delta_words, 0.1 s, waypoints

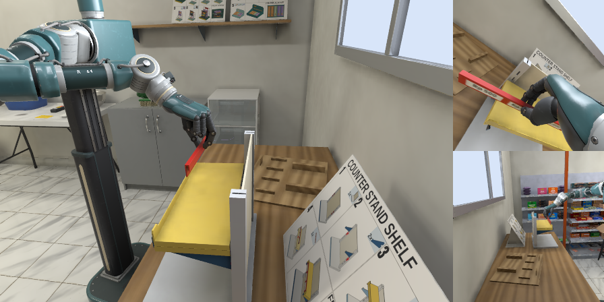R -72 261 660, 15 99 -4, 96 -16 -22, 4, tips 15 37 124, 25 55 126, 8 56 124, -10 43 56, -22 42 51. Base. Camera 541, -1 40 92, 100 3 0

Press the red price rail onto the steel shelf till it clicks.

R left 38 down 15 near 65 cw 2 close 4t507537480i494480490m497484490r500500500l500500500 B500500500
